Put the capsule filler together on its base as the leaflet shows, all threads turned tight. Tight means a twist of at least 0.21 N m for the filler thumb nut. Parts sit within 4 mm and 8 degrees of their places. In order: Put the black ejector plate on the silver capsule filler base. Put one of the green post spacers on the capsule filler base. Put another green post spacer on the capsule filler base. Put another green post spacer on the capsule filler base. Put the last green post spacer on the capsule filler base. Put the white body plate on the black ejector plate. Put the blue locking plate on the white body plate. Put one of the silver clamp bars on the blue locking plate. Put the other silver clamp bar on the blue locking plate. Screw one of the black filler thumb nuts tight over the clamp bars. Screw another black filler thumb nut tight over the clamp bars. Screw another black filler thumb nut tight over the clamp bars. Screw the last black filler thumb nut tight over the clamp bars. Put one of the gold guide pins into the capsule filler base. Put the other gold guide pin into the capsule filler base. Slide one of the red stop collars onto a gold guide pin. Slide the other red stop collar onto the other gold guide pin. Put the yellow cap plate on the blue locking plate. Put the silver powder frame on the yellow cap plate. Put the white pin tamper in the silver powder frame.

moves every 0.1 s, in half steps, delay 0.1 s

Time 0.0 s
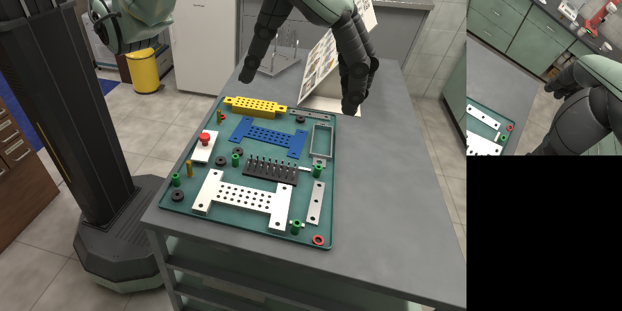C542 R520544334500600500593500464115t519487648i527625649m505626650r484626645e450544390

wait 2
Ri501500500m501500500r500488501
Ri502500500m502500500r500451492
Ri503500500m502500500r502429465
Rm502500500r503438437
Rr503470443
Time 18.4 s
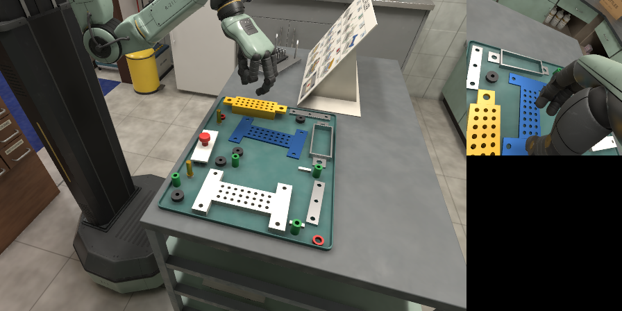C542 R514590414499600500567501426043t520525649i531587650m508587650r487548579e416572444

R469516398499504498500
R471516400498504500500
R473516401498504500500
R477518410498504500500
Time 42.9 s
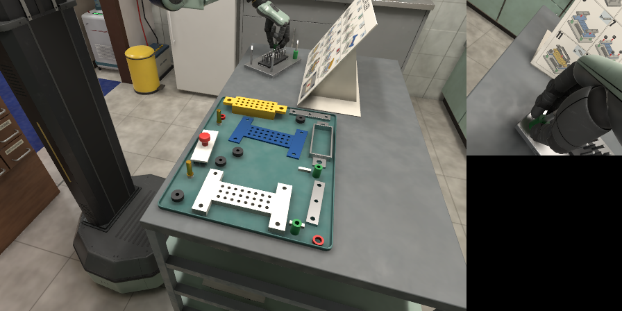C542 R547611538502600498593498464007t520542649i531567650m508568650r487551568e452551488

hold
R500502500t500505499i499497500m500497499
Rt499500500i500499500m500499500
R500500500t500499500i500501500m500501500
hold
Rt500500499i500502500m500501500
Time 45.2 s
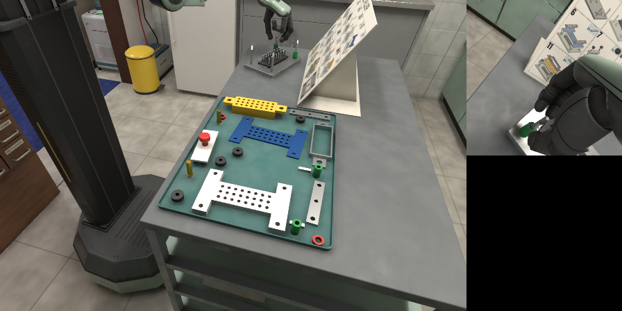C542 R547600538502600499593498464030t520532649i530580650m508581650r487548580e452552488

R500458465
R502472441
R503480418
R503484402
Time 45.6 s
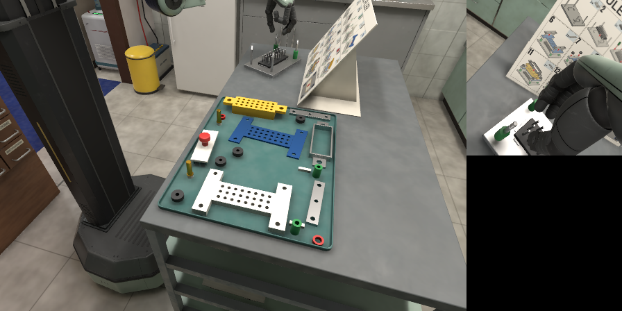C542 R547592528502600499593498464030t520532649i530580650m508581650r487548580e451554484

R503486396
R501486393500500502500
R501486393
R503486394
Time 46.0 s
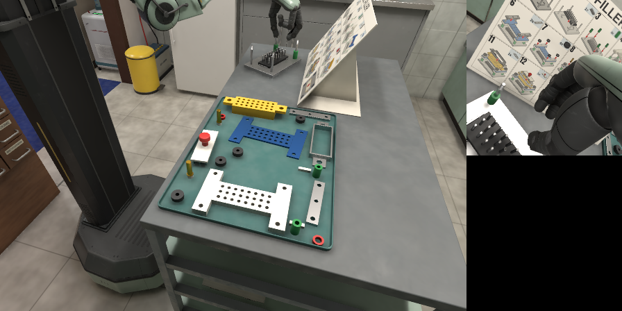C542 R547588505501600499594498465030t520532649i530580650m508581650r487548580e448560472

R503490394
R501494393
R501496393
R503498394
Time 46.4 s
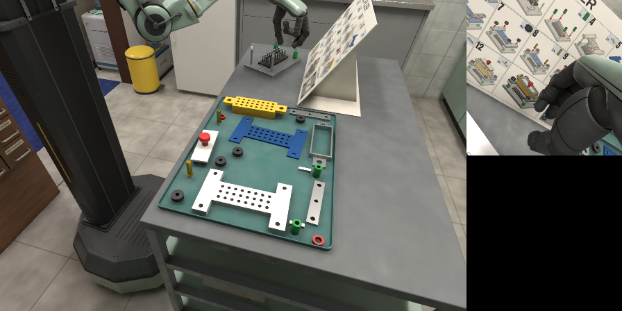C542 R548587482501600499594499465030t520532649i530580650m508581650r487548580e444564462

R504500392
R502500391500500500500
R501502393
R501504393
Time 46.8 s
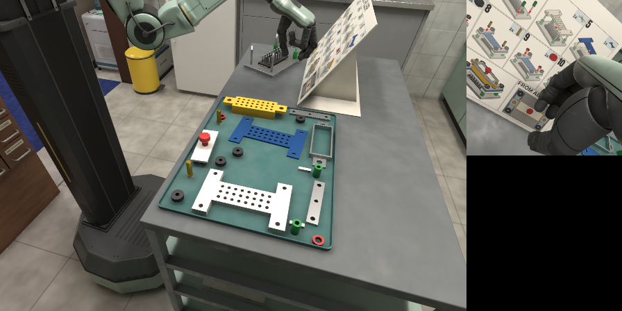C542 R548587458501600500594499465030t520532649i530580650m508581650r487548580e442566453

R502504391
R501506393
R503508394
R503508394
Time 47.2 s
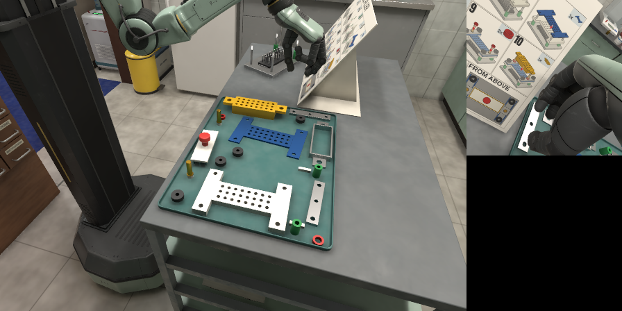C542 R549588434501600500594499465030t520532649i530580650m508581650r487548580e440567445

R501508393500502500500
R501510393
R501512393
R503512394
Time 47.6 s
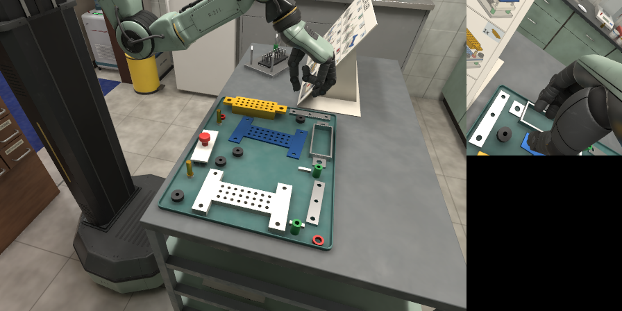C542 R549590411500600500593500464030t520532649i530580650m508581650r487548580e442566437

R501512393
R503512394500500500500
R501514395
R502514398
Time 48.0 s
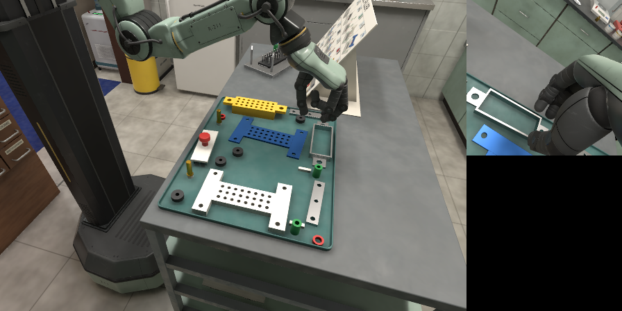C542 R550593387500600501594500465030t520532649i530580650m508581650r487548580e445563428

R502514406
R501514420
R500518440
R501520463
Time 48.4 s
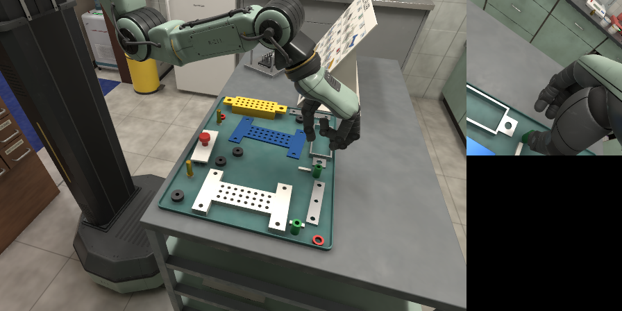C542 R550596367500600501594500465030t520532649i530580650m508581650r487548580e449559419

R500518482
hold
hold
hold
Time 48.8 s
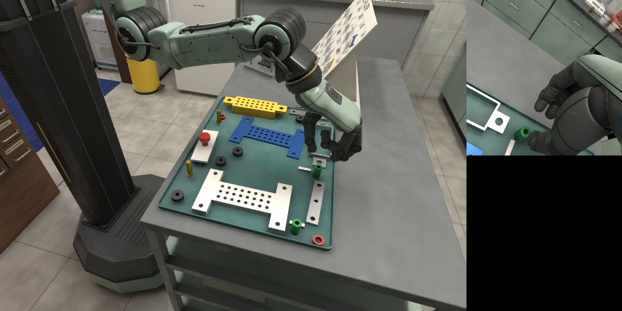C542 R550599364500600501593500464030t520532649i530580650m508581650r487548580e450558416

hold
R500520500
R498540500
R498552501500500502500
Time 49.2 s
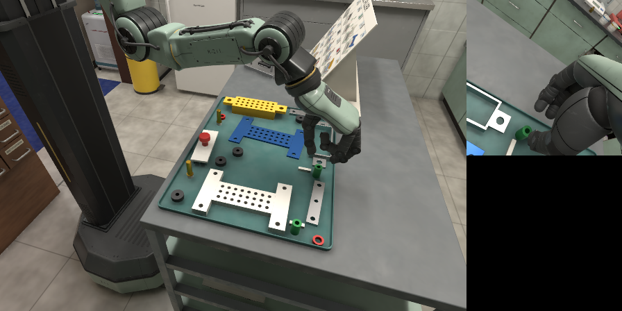C542 R550602364500600500593500464030t520532649i530580650m508581650r487548580e449558417

R500554502
R500546502
R500530500
R500514500
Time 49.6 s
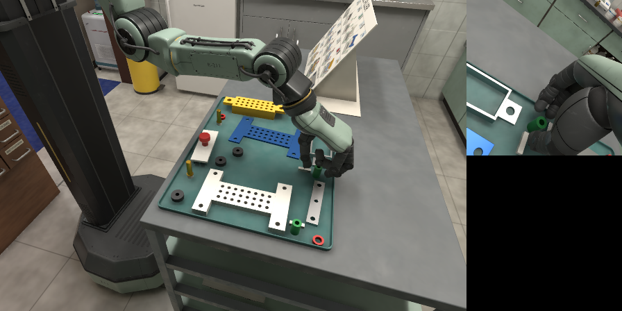C542 R550613364499600500593501464030t520532649i530580650m508581650r487548580e449559417

hold
hold
hold
Rt500504500i500498500m500496500
Rt500505500i500496500m500495500
